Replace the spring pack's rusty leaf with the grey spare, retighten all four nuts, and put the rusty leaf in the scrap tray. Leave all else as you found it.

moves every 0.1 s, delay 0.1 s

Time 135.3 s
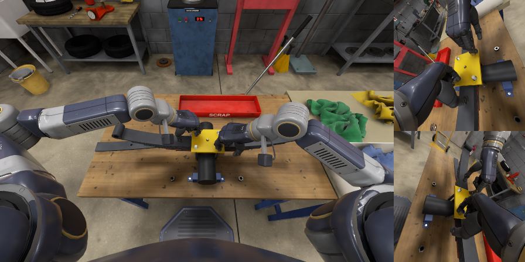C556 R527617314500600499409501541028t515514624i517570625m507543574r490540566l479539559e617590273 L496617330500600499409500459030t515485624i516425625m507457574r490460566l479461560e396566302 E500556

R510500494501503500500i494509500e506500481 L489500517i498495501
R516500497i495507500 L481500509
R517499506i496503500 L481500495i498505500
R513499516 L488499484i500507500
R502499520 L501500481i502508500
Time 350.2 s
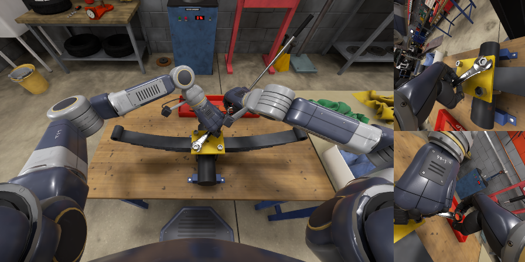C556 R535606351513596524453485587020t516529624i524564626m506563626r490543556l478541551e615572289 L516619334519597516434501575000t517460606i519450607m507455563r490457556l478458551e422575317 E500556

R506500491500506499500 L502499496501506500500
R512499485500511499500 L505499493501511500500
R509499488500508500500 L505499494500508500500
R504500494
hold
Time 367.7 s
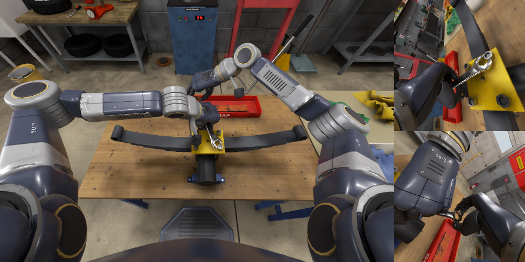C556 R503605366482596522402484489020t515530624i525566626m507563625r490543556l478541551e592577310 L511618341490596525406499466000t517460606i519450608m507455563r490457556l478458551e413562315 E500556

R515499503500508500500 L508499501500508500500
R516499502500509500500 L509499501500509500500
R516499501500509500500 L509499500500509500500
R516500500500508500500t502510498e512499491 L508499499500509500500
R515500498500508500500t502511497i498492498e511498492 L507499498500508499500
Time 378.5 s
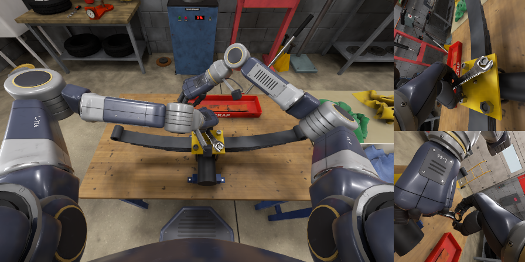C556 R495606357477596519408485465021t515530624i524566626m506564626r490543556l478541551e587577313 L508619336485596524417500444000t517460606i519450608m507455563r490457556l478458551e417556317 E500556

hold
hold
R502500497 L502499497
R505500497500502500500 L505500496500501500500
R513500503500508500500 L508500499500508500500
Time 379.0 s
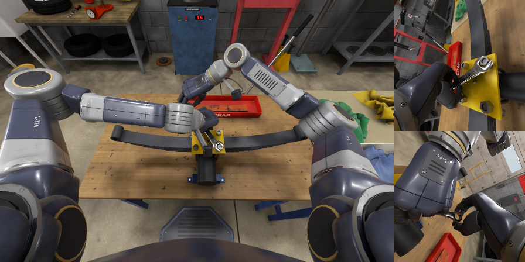C556 R495606357477596519408485465021t515530624i524566626m506564626r490543556l478541551e588578312 L509619336485596524417500444000t517460606i519450608m507455563r490457556l478458551e418557317 E500556

R522500509500514500500 L510500503500515500500
R526500510500517500500 L511499505500517500500
R527500509500518500500t502510497i499493498e520500486 L511499505500517500500e499492500
R528500507500518500500t502512497m500496499e521497485 L511499504500517500500e501491500
R528500506500517500500 L512499503500518500500e502494501
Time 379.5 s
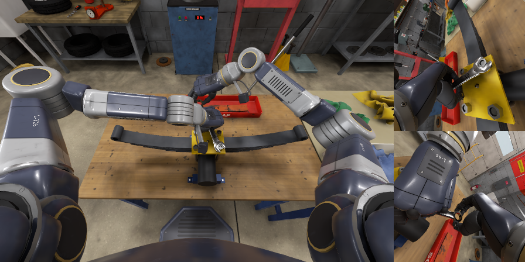C556 R506606362482596524402485489021t515530623i524566626m506564626r490543556l478541551e596579306 L514619338491596526406500466000t517460606i519450608m507455563r490457556l478458551e417555317 E500556

R528500503499517499500t502512497 L513499502500518499500e506495502
R528500501499518499500 L513499501500518499500
R529499500500518500500i498492498 L512499500500518500500
R529500498500518500500 L512499499500517500500
R529500495500518500500 L513499499501517500500
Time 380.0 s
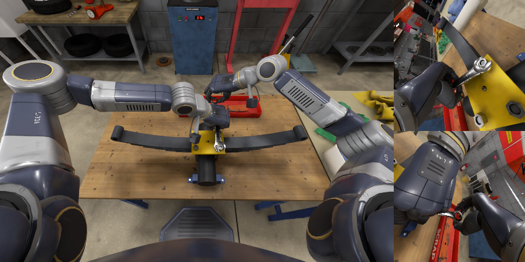C556 R523606365492596528405485526020t515531623i524567626m506565626r490543556l478541551e609578294 L522620340501596528400500503000t517460606i519450608m507455563r490457556l478458551e421554318 E500556

R528499494500517499500e517496480 L513499498501518500500
R527500492500517499500e516495480 L512499497500518500500
R527500490500518500500 L512499495500518500500
R526499488500518500500 L512499494500518499500e515513504
R526499487499518499500 L511499494500518499500
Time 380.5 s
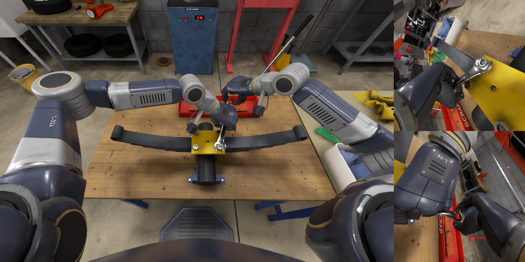C556 R539606362502595530419484556020t515531623i524567626m506565627r490543556l478541551e618577282 L530619338511596526407501536000t517460606i519450608m507455563r490457556l478458551e427562320 E500556

R525500485499518499500 L511499494501518500500
R524500483500517500500 L511499493501518500500
R523500481500517500500 L510499492500518500500
R521499480499518499500 L509499491500517500500
R520499479499518499500 L509499490500517500500e521502503
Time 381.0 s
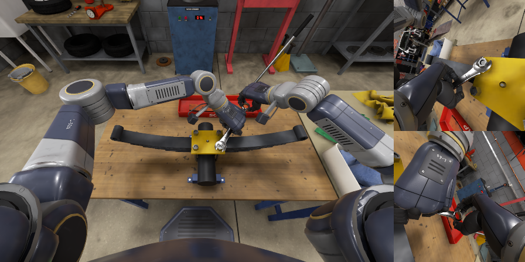C556 R553606354511596527442484580020t515532623i524567626m506565627r490543556l478541551e621580270 L536619335519596520425501566000t517460606i519450608m507455563r490457556l478458551e436567322 E500556

R519500477500518500500 L508499490500518500500
R517500476500518500500t502508497i499492498e503503485 L507499489501518500500
R515500476499516499500t502506498 L507499489500516500500
R512501482498510498500t500499500i497483496m500487495 L505499493500509500500
R509501488t499499501i495477496m500482494 L503499495501503501500
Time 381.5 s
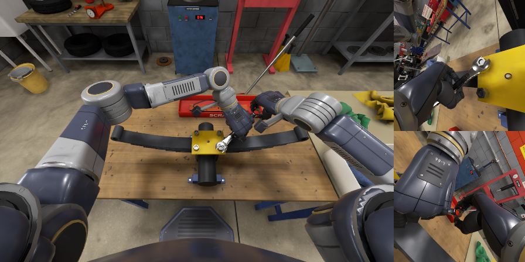C557 R562605343518595523469483593025t517539621i528582627m506577629r490543556l478541551e624582262 L541619330525596513449502586000t517460606i519450608m507455563r490457556l478458551e447568322 E500556

R508501490498502499500 L502498495
Rt500501500m500479494
hold
L502499497500500500500
Lt501496498i501503498m500499498r499499499l500500499
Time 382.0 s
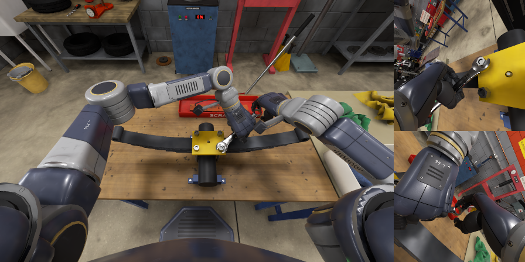C557 R562605343519596523470483594027t516539622i529583627m507578629r490543556l478541551e624582262 L542619329525596513450501586000t517460606i519450608m507455563r490457556l478458551e447568321 E500556

R504502497498496499500 L500498499501495500500t500499499i500501499m500500501r500500501l501501501
R498502506498490499500 L496498503501488500500m500501503r500501502l501501502
R492502512499486499500 L494499505500485501500i500501499m500501504r500501503l501501503e484497499
R487501514499485499500m500485495 L492499506500485500500m500501504r500501503l501501503e484496499
R488500510500489500500t500503499i497485497m500491496 L494499505500489500500
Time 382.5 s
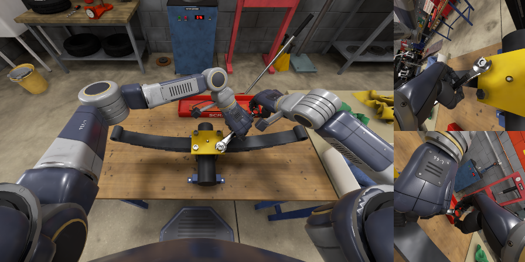C556 R559606349516596524456485588018t515535623i526571627m506565627r490543556l478541551e622580267 L539619332522596517436501577000t517461606i519449608m507456565r490458558l478459553e439567322 E500556

R492500504500494500500t501508498i498490498m500495498 L496499502
Lt501497498i501503498m500500501r500500501l500500501
Rm500497499 Lt501494497i501505497m500500499r500500499l500500499
R496499499 Li501506497m500499498r500499498l500499498
Lt501494497m500500497
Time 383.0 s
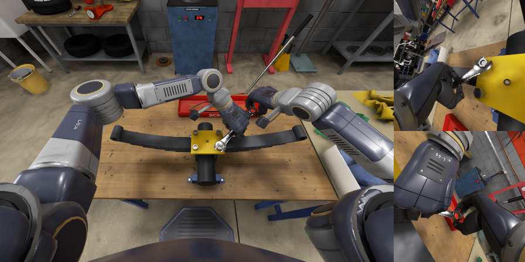C556 R557606351514596525450485585019t514532624i525567626m506563626r490543556l478541551e622580268 L538620334520596519431501572000t517460606i520449607m507456567r490458560l479460554e438567322 E500556

L498499499i501506497m500500497r500499497l500499498
L497498499m500499498
Lm500499498
hold
Rt502511497m500497499
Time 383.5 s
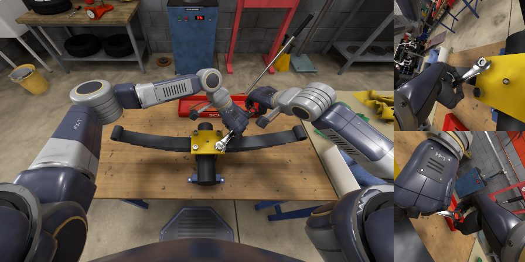C556 R557606351514596525450485585019t514532624i525567626m506563626r490543556l478541551e622580269 L537619334520596519431501572000t517460606i521450608m507455563r490457556l478459552e438567322 E500556

Ll500500499
hold
R496499499
R496499500
hold
L499498499
R498499500 L500498500
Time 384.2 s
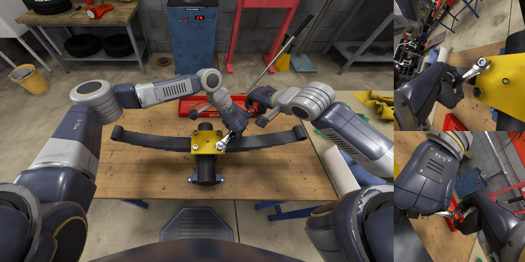C556 R556606352514596525449485585018t514532623i525568626m506563626r490543556l478541551e622580269 L537619334520596519431501572000t517460606i521450608m507455563r490457556l478459551e438567322 E500556

R499498502 L501498502
R501498504 L501498503
R503498506t502507498i499493498m500498499 L502497504
R504496508 L503496506
R504495508t500509497m500497498 L503495506
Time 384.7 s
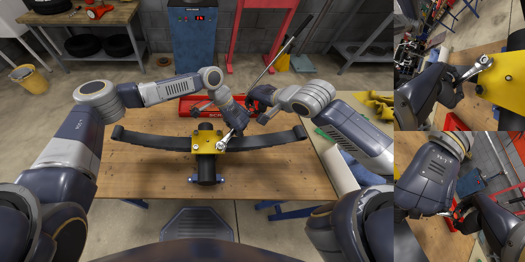C556 R557605354514596525449485585018t516531624i525567626m506561625r490543556l478541551e622579271 L539619337520596519431501572000t517460606i521450608m507455563r490457556l478459551e441567323 E500556

R503497505t499511496m500496498 L502496503
hold
Rt501500501i499495499m500499500 L498498499
Rt501494503i499498500m500502501
Rr500500502l500500502
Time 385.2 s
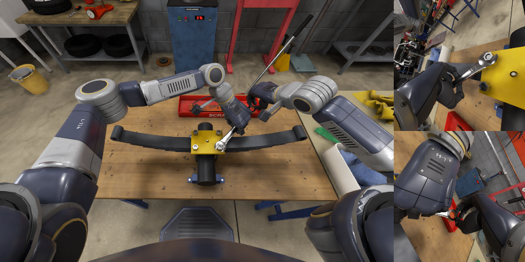C556 R558605356514596525449485585006t514538622i524560625m506558623r490543556l478541551e622579271 L539618338520596519431501572000t517460606i521450608m507455563r490457556l478459551e441567323 E500556

Rt501497501i500498500m500500501r500499502
R500496501r500499503l501499502 L500496502i499506496
R502491505t501501500 L502491505
R503487505i500498500m500499500l501499501 L503487505
R502485503t501502500i500498500m500498500e501488506 L501485503
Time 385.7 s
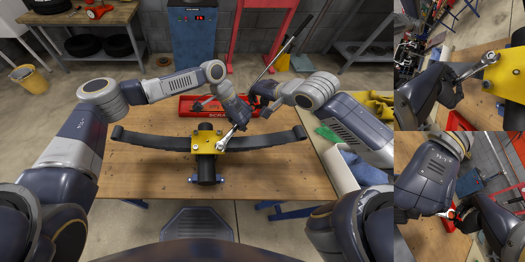C556 R559602357514596525449485585008t515536623i524558625m506558624r490542559l479540553e622577272 L540615340520596519431501572000t517460606i519449608m507455563r490457556l478459551e443566323 E500556

R495488504500497500500t500501501i500497501m501497501r500498507l500499506 L496488502500496500500
R486495507500492500500t500501501i500497501m501497501l500499506 L491493503500491499500e488493500
R480499510500489500500t500502501i500496500m500496500 L488497505500488499500
R479499510501488500500t500503501i500495500m500495500 L486498505500488500500
R483499507501490500500t500504500 L487499503499490500500
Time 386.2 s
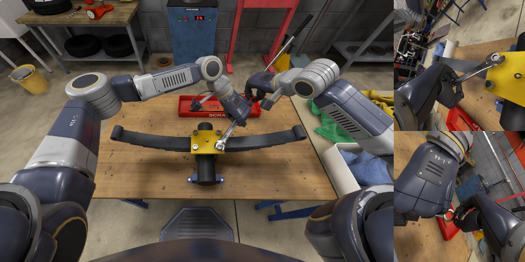C556 R552599362510596527437485576000t515538624i524553626m506553625r490540566l479539559e620574279 L537612342517596522421500561000t517459606i519449609m507455563r490457556l478459551e437562323 E500556

Rt500505500
Rt500504499i500497499m500498499
R499499498t500508497i499495498m500496498r500501498l500500499 L497499498500500500500
Rt500509497m499495498r500500497l501500497
Rt500504499i499498499m500498499r500500497 L498499499
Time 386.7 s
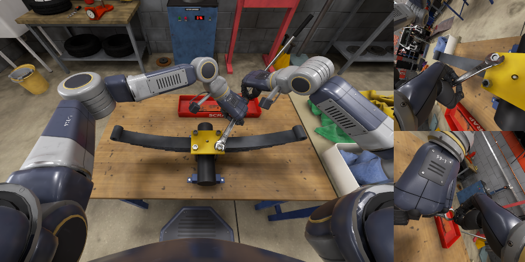C556 R550599363509596528434485573000t515542624i524550625m507550625r490540564l479539558e619574280 L536612342517596523418500557000t517459606i519449609m507455563r490457556l478459551e435562323 E500556

Rr500500497
Rl500501498
Rr500501498
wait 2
Rm499498499 L497500496502499497500
L497502493505499494500
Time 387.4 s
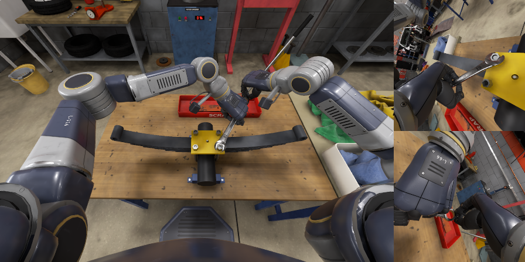C556 R550599363509596528434485573000t515541624i524550625m507550625r490541561l479540555e619574280 L536612342517596524418500557000t517459606i519449609m507455562r490457556l478459551e434563322 E500556

L496503490506499493500
L496503489506499493500
L497502492504499495500i501506496
hold
hold
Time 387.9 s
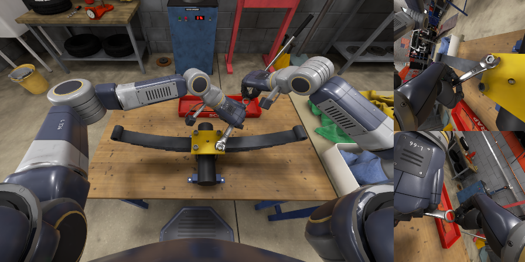C556 R550599363509596528434485573000t515542624i524551625m506550625r490541561l479540555e620574280 L536613339526591533417504555000t517459606i519449608m507455563r490457556l478459551e428566320 E500556

hold
hold
hold
Rt500502499i500499500m500499500
Rt500493500i501508501m501508501r500500502l500499501
Rt500481500i501517501m501521501r500500504l500500502
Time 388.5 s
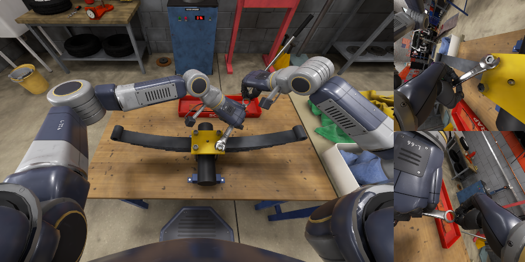C556 R550599363509596528434485573000t515541624i524552626m506552625r490541561l479540555e620574280 L536614339526591533417504556000t517459606i519449608m507455563r490457556l478459551e427566320 E500556

Rt500476500i501523500m500524500r500500505l500500502
Ri499516500m500519500r500500502l500500502
Ri499512499r500500502l500500502
hold
Rl500500501
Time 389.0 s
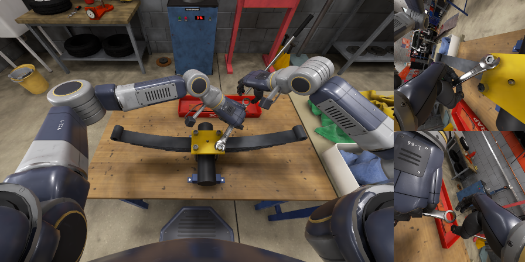C556 R550599363509596528434485573043t515518624i524575626m507576626r490541566l478540558e620574280 L536614339526591533417504556000t517459606i519449608m507455563r490457556l478459551e427566320 E500556

Ri500501500
hold
R499496499l501499501
R499489499
R498485496501500499500
R495488491502500497500
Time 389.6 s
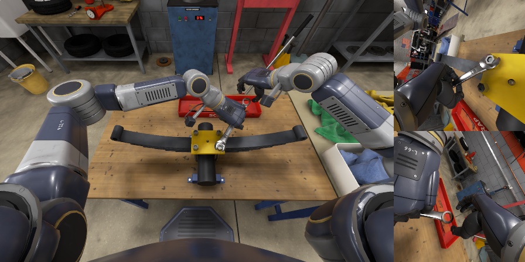C556 R550595362509595528434485573046t515517624i524577626m507577626r490541566l479539560e620572280 L536614339526591533417504556000t517459606i519449608m507455563r490457556l478459551e427566320 E500556

R492491486503499496500
R490494484504499495500
R490496483505499495500
R490497483505499495500
R492497486504499495500e500493502
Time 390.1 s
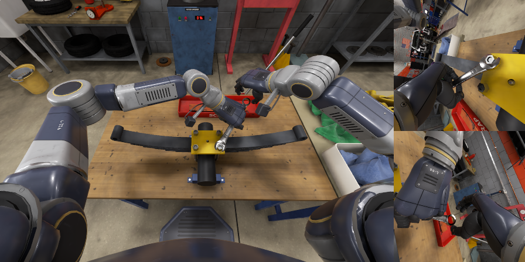C556 R546592355517592536431485571046t515517624i524577626m507577626r490541566l479539560e621570280 L536614339526591533417504556000t517459606i519449608m507455563r490457556l478459551e427566320 E500556

R495498491
R498499496500500499500
hold
hold
hold
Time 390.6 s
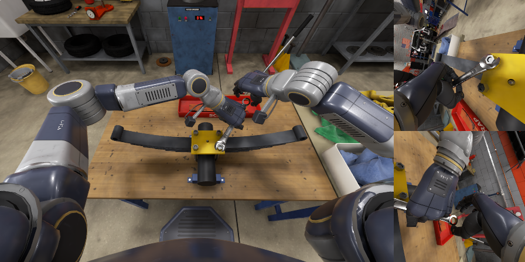C556 R545592353519591537431486571046t515517624i524577626m507577626r490541566l479539560e621568280 L536614339526591533417504556000t517459606i519449608m507455563r490457556l478459551e427566320 E500556

hold
R498499499
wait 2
R502503499502500502500
R505507499503501503500
R504509499502501502500
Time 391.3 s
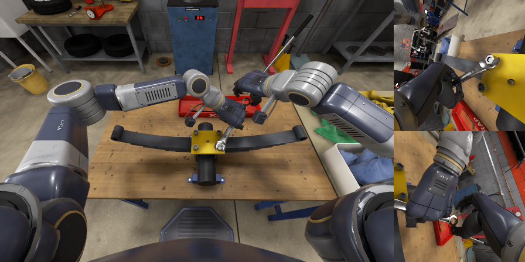C556 R546593353518590539431483571046t515517624i524577626m507577626r490541566l479539560e621572277 L536614339526591533417504556000t517459606i519449608m507455563r490457556l478459551e428566320 E500556

R502508501501500501500
R500507503
R500507503
hold
hold
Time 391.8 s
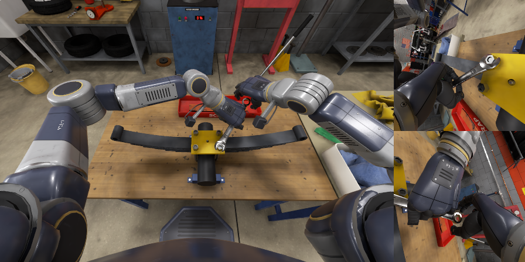C556 R547598355516590540432481571046t515517624i524577626m507577626r490541566l479539560e621575276 L536614339526591533417504556000t517459606i519449608m507455563r490457556l478459551e428566320 E500556

R499499498
hold
Rt500504500i500495500m500495500 Lt501493496i501507495
Rt500505500m500494500 Lt502489494i502511493l501500501
Ri500495500m500494499 Lt502489493i501511492
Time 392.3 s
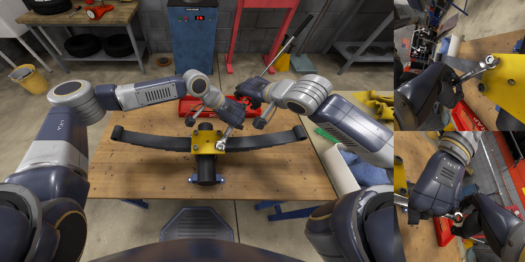C556 R547598355516590540432481571042t515518624i524574626m507575626r490541566l479539560e621575276 L536614339526591533417504556000t517459606i522450608m507455563r490457556l478459551e427566320 E500556

Rt500504500i500494500m500494499
Rt500504500i500494500m500494500
Ri500494500 Lt503489493
Rt500504500i500494500m500495500 Ll500499500
Rt500504500i500494500m500494500
